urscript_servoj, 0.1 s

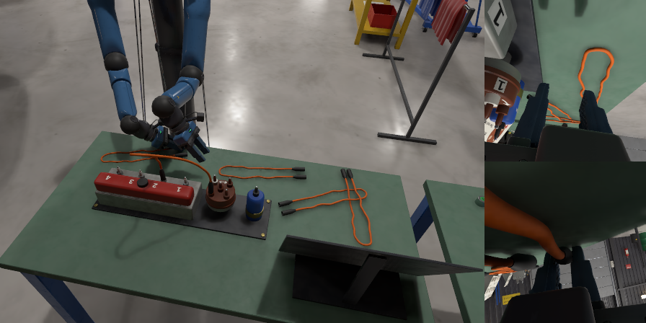R joints -31 24 53 57 -73 86, 429 208 19, -28 77 -57, -94 -34 0, 17. L joints 1 22 86 -36 -102 -104, 573 350 127, 4 58 -82, -100 7 0, 37. Torso joints 786. Base. Camera 1397 622 930, -71 -11 -70, -19 98 3
servoj([-0.5487, 0.4160, 0.9288, 0.9998, -1.2745, 1.4934]) # right
rq_move(210) # right
servoj([0.0115, 0.3849, 1.4967, -0.6287, -1.7790, -1.8147]) # left
rq_move(156) # left
set_torso([0.786])
set_base([0.000, 0.000, 0.0000])

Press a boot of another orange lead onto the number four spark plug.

servoj([-0.5476, 0.3731, 1.0487, 0.9813, -1.3169, 1.5586]) # right
rq_move(255) # right
servoj([0.0063, 0.3789, 1.5071, -0.6302, -1.7848, -1.8129]) # left
set_base([0.000, 0.000, 0.0005])
